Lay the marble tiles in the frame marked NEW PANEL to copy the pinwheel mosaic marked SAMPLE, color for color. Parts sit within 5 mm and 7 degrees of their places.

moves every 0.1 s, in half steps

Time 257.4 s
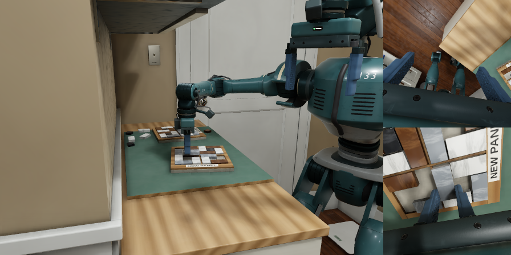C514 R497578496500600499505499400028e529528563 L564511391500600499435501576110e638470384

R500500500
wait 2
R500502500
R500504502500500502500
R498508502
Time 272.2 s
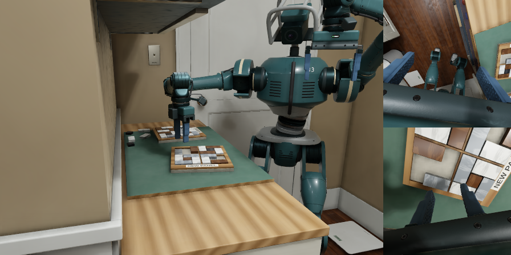C514 R492569502501600500556500417046e481528575 L599511453500600499405501532110e667471486

hold
hold
R495504508500498500500
R485508521500494500500
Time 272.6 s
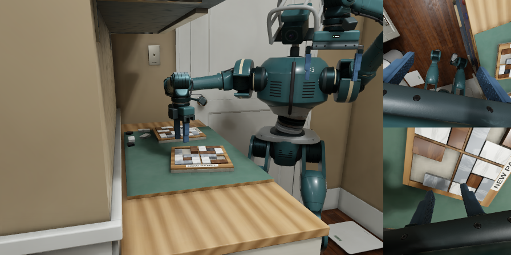C514 R492570503501600500557500418046e481528575 L599511453500600499405501532110e667471485

R467518548500488500500
R449526574500482500500
R433526597500476500500
R425520609500472500500
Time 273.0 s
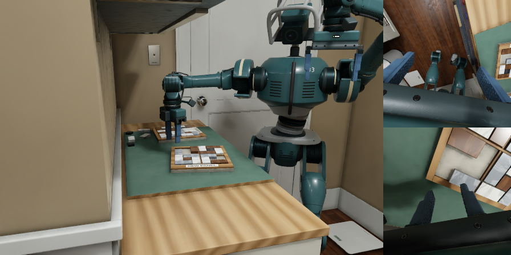C514 R481574517500600500567500426046e481525592 L599511453500600499405501532110e667471485

R420510616500470500500
R422502616500470500500
R420500616500470500500
R420502616500470500500e537464572
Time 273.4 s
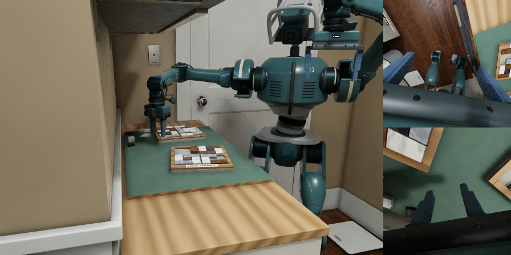C514 R463576543500600499582499442046e487514613 L599511453500600499405501532110e667471485

R422506614500470500500e534476558
R424510610500472500500
R436514593500476500500
R453516571500482502500
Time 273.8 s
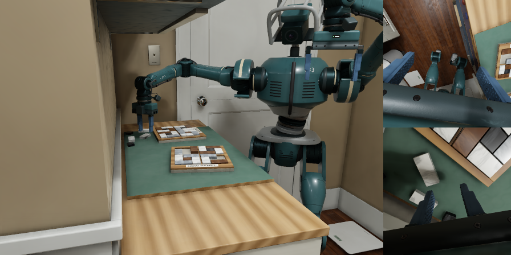C514 R447578566501600499592499460046e493509623 L599511453500600499405501532110e667471485

R473514540500488502500
R487510517
R496506502
hold
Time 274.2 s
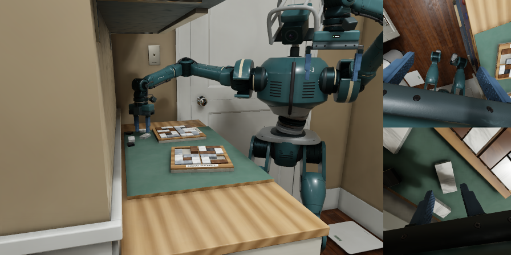C514 R443580571500600498594499465046e494509624 L599511453500600499405501532110e667471486

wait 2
R500500500
R500502500
R504508502
R506516502
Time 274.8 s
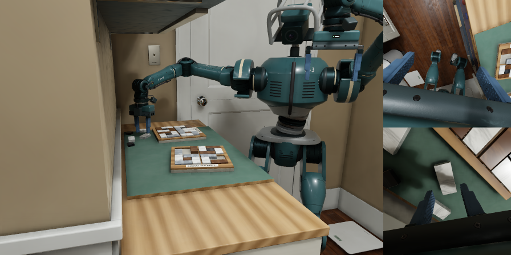C514 R443582572500600499594500465046e494509624 L599511453500600499405501532110e667471486

R504520502502498500500
R502524500
R500520500
R500510500
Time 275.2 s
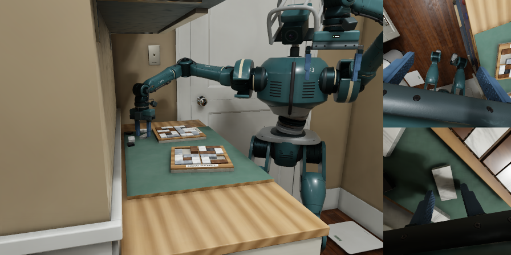C514 R444586572500600500594500466046e493509623 L599511453500600499405501532110e667471486

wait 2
R500500500
hold
R500500500500500498476
hold
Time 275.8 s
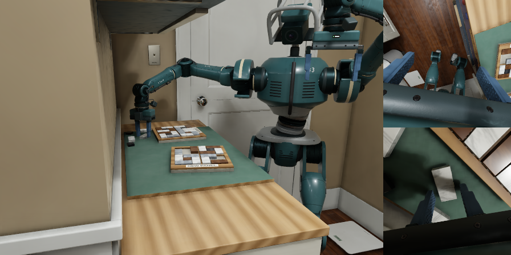C514 R444586572501600500594499466040e493509623 L599511453500600499405501532110e667471486

hold
hold
hold
hold
R500498500498500502493
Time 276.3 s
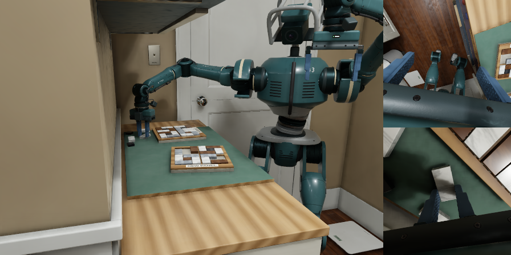C514 R444586571501600499594499466028e493509623 L599511453500600499405501532110e667471486

R500490500498500502504
R500480500500500500500
R500468498
R504460494
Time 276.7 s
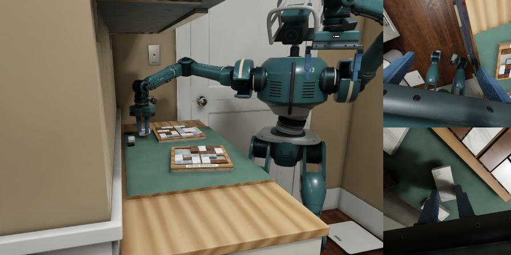C514 R444581571500600499594500466028e494509624 L599511453500600499405501532110e667471486

R521464481500498500500e505502508
R541472461500494500500
R568484435500490500500
R590494413500488498500
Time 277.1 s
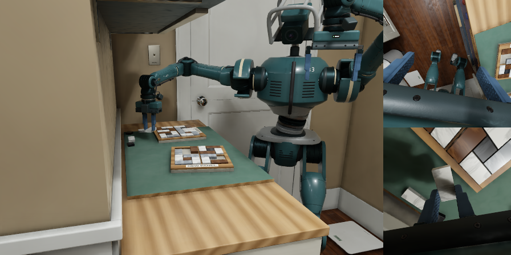C514 R455576561500600499596500471028e494508625 L599511453500600499405501532110e667470485

R601500403500486498500
R603500401500486498500
R603500401500486500500
R603500401500486500500
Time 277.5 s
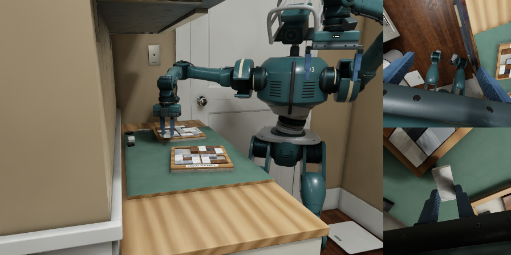C514 R478576539500600500598500481028e488513615 L599511453500600499405501532110e667470485

R605500400498486498500
R605500400498486498500
R605500400500486500500
R603500401500486500500e483556371
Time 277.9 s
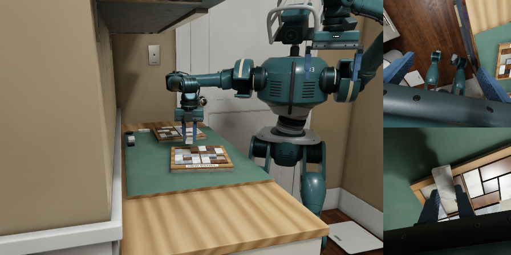C514 R502576518500600500600500492028e481525593 L599511453500600499405501532110e667470485

R603500401498486498500e497544366
R601498403498486498500e511540365
R596500411500486500500e523534370
R583504422500488500500e530522388
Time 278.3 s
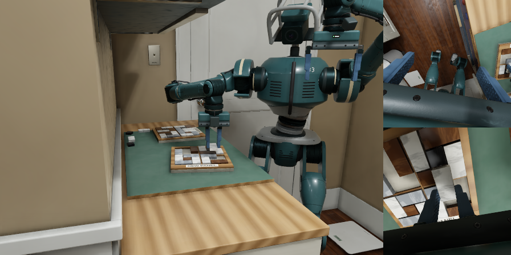C514 R524576497500600500600500503028e484534563 L599511453500600499405501532110e667470486

R558506446498492500500
R532506470
R511504487500498498500
R504502498
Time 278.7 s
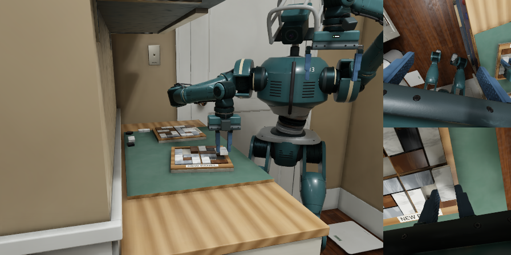C514 R530577491501600500600499506028e488536552 L599511453500600499405501532110e667470485

hold
hold
hold
R498504500
R496506498500500502500
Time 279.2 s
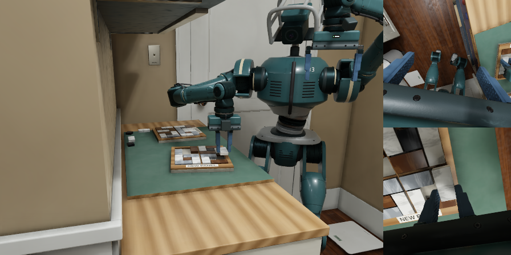C514 R530577491501600499600499506028e488536552 L599511453500600499405501532110e667470485

R494508496
R494510496
R494510496
R496510496500500502500
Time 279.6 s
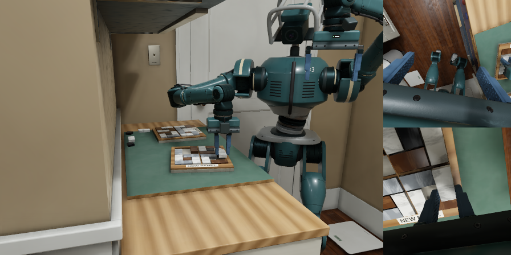C514 R529579491500600500600500506028e488537552 L599511453500600499405501532110e667470485

R498510496
R500510498
R500510498
R500510500
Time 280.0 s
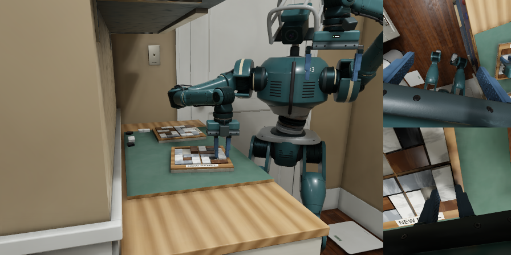C514 R528582490499600500600501506028e488538552 L599511453500600499405501532110e667470485

R502508502
R502506504
R500504502
R500504500
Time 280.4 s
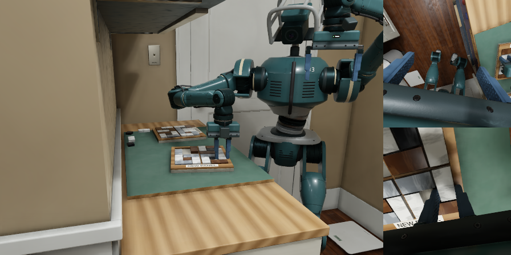C514 R528583490499600500600501506028e488538553 L599511453500600499405501532110e667470485

hold
hold
R500502500500500500517
hold
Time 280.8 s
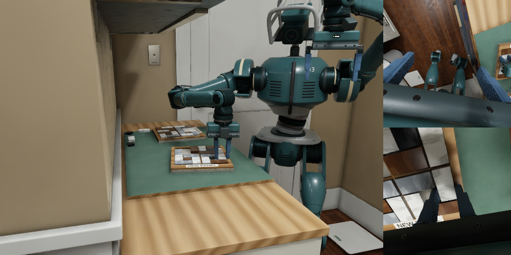C514 R528583490500600500600500506034e488538552 L599511453500600499405501532110e667470485

hold
hold
R500498500
R500492500
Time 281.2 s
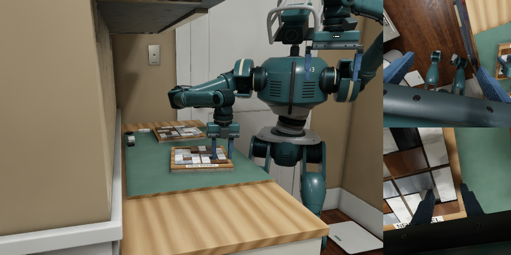C514 R528583490499600500600501506045e488538552 L599511453500600499405501532110e667470485

R498484500
R496476502500498500500
R485472509500490500500
R460474523500476500500
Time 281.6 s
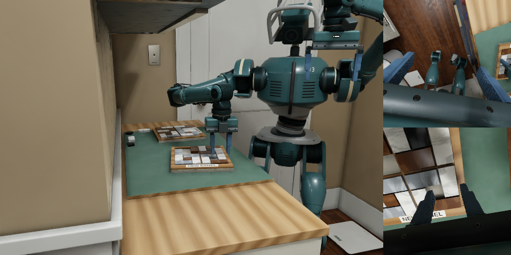C514 R526578492499600500599501511045e487536553 L599511453500600499405501532110e667470485

R432482537500460500500
R407490553500444498500
R390498564500434500500
R386500566500430500500
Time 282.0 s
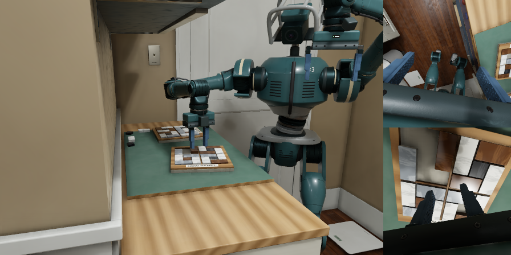C514 R505576504500600499585501552045e481531572 L599511453500600499405501532110e667470485

R384500566500428500500
R382500566500428500500
R383500568500426502500
R384500566502428502500
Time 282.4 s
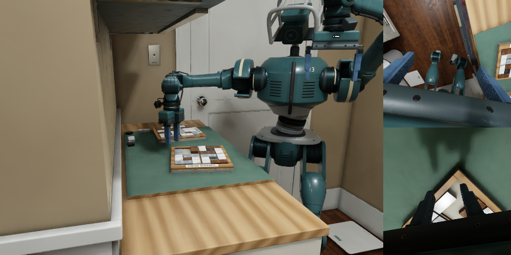C514 R479576518500600499546501589045e481525592 L599511453500600499405501532110e667470485

R382500566502428500500
R385502568500428500500
R384502566500428500500
R386508566500428502500
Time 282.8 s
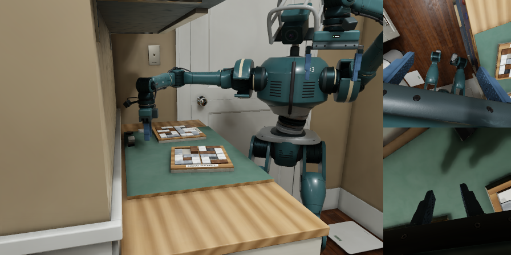C514 R453576533501600499494501600045e483521601 L599511453500600499405501532110e667470485

R392514562500432502500
R411520552502444502500
R436522537502458500500
R465520518500476500500
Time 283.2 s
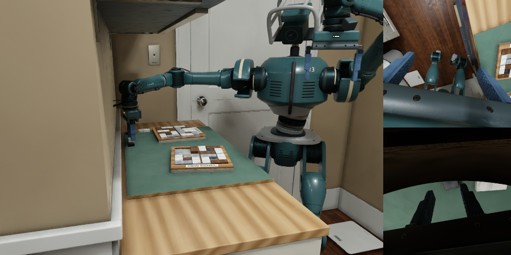C514 R435580543501600499458501591045e483521601 L599511453500600499405501532110e667470485

R486516507500490502500
hold
hold
hold
hold
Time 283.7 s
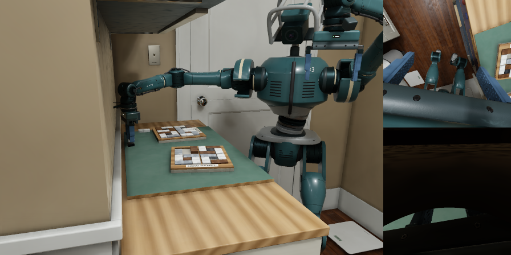C514 R435582543500600499456501590045e483521601 L599511453500600499405501532110e667470485

R498506500
R496512502500500502500
R498516502
R500518500
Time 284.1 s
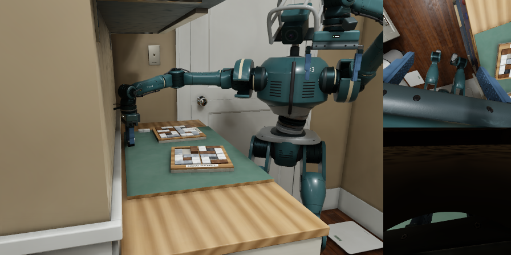C514 R434584543499600499456500590045e483521601 L599511453500600499405501532110e667470485

R500514500
R500508500
R500504500
hold
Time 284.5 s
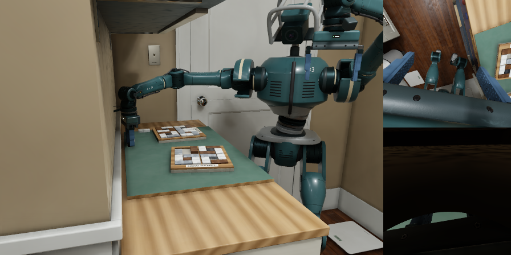C514 R434586543499600499456500590045e482522600 L599511453500600499405501532110e667470485

hold
hold
R500500500500500500477
hold
hold
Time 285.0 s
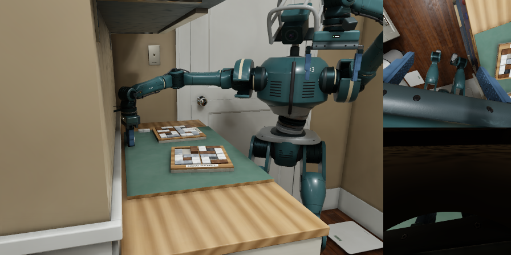C514 R434586543499600499456500590029e482522600 L599511453500600499405501532110e667470485

hold
hold
hold
R500494500500500500493
R500486500500500500504
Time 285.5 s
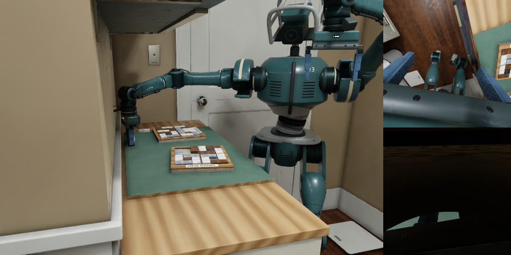C514 R434585543499600499456500590028e482522600 L599511453500600499405501532110e667470485

R500476500
R502468498
R515466491500502500500
R535470478500506500500
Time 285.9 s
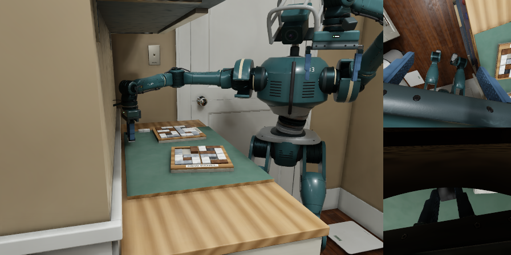C514 R437579542499600499457500590028e483521601 L599511453500600499405501532110e667470485

R563480459500508500500
R594492439500512500500
R611500428500514498500
R621502421500516498500
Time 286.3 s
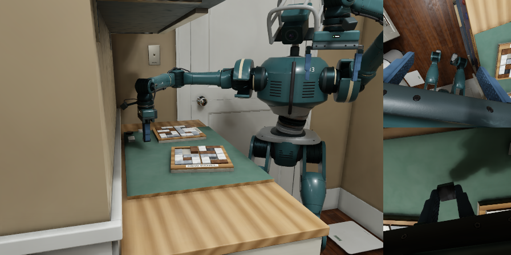C514 R458577529499600500466500594028e483521600 L599511453500600499405501532110e667470485

R623500421500516498500
R623500421498516498500e488520447
R621500421498518498500e491520432
R623498419500518500500
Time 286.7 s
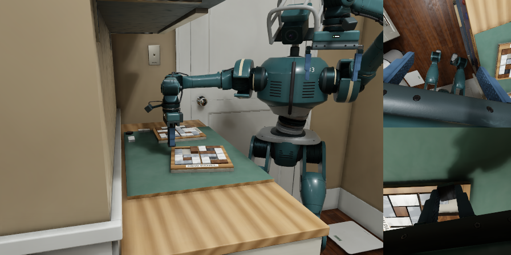C514 R485577512499600500478500598028e481526589 L599511453500600499405501532110e667471485

R623502421500516500500
R623500421500516498500
R617500426500516498500
R606502432500514500500
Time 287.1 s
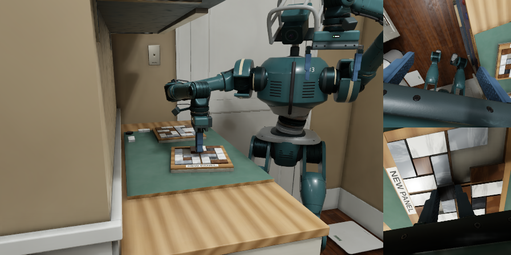C514 R511577495499600500489500599028e483533567 L599511453500600499405501532110e667470485

R583504448500512500500
R552506468498508500500
R525506484498504498500e507498479
R508506495
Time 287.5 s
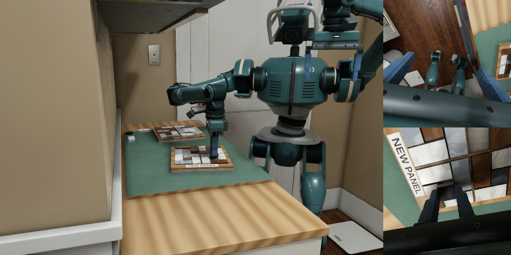C514 R521578489500600500495500600028e487535554 L599511453500600499405501532110e667471485

hold
hold
R500500500
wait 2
R500502500
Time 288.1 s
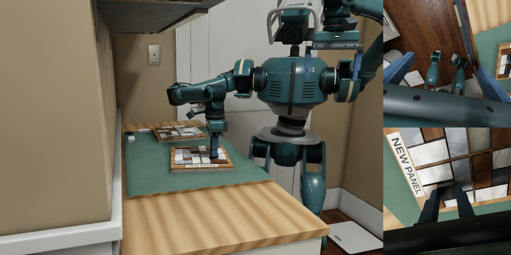C514 R521579489500600500495500600028e486535555 L599511453500600499405501532110e667471485

R500504500500500498500
R500508502
R500510502
R500512500
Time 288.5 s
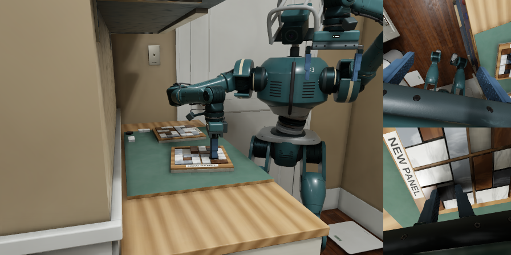C514 R521580489501600500495500600028e486536555 L599511453500600499405501532110e667471485

R500510500
R500506500
hold
hold
R500500500500500500517
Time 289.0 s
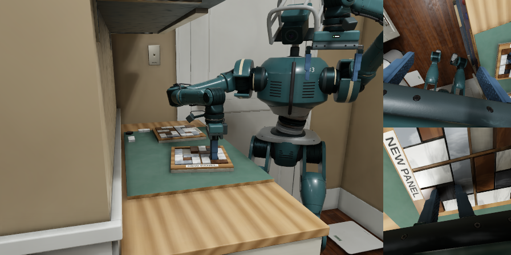C514 R521582489501600500495500600028e486536555 L599511453500600499405501532110e667471485

hold
hold
hold
hold
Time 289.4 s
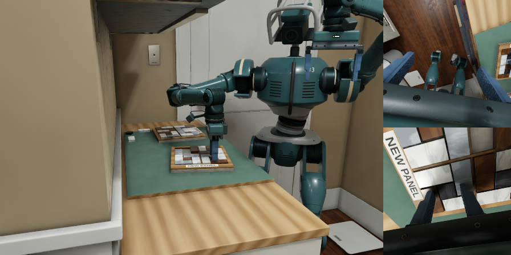C514 R521582489501600500495500600045e486536555 L599511453500600499405501532110e667471485

R500496500
R500490500
R496482502
R492478507500502500500
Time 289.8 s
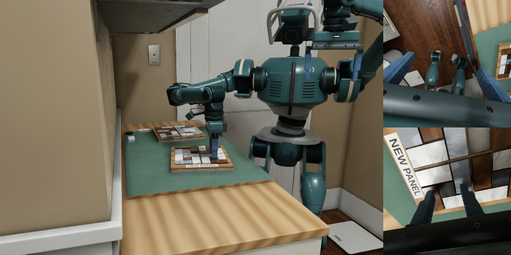C514 R520579490501600500495500600045e486536555 L599511453500600499405501532110e667471485

R475480522500510500500
R453484539502520500500
R428490561502532500500
R413496576500538500500
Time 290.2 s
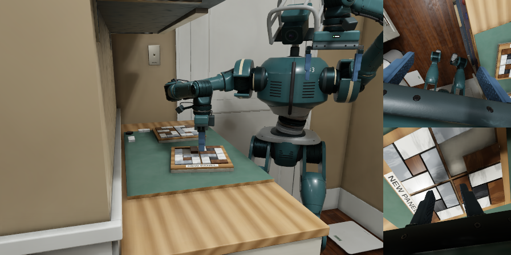C514 R508576500501600500513500599045e483532566 L599511453500600499405501532110e667471485

R404500583500542500500
R402500585500542500500
R402500585500542500500
R402500585500544502500
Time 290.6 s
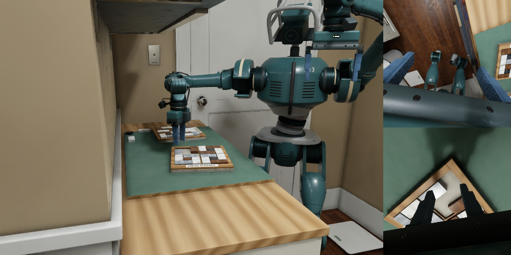C514 R486576519501600499544500590045e481525591 L599511453500600499405501532110e667471485

R402500585500544502500
R402500585502542500500
R402500585502542500500
R400500587500542502500
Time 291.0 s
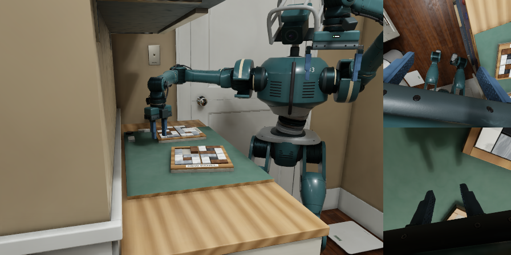C514 R464576537501600499571500570045e485517608 L599511453500600499405501532110e667471485

R402500585500542502500
R402500585500544500500e514486529
R404506585500542500500e509496519
R404512583500542502500
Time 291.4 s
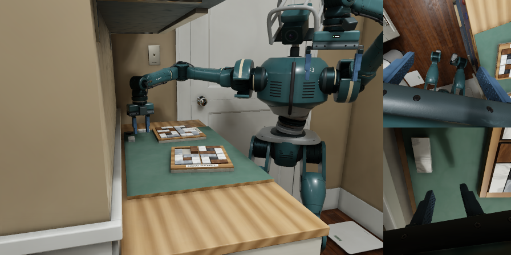C514 R443577556501600499590500544045e488514615 L599511453500600499405501532110e667471486

R419518572502536502500
R438522557502528502500
R462520533500516502500
R481516515500506500500
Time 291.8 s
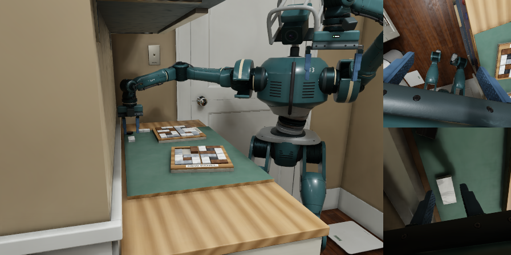C514 R431581566500600499596500526045e488514614 L599511453500600499405501532110e667471486

R494510504500502500500
hold
hold
hold
hold
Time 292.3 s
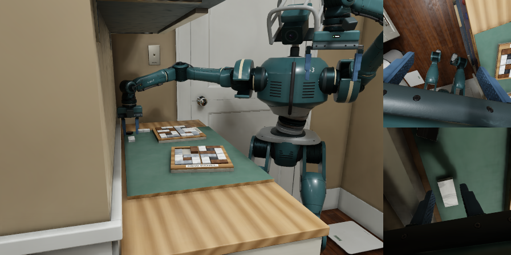C514 R430582566500600499597500526045e487514614 L599511453500600499405501532110e667471486

R500506498
R500512498
R500516500
R500518500
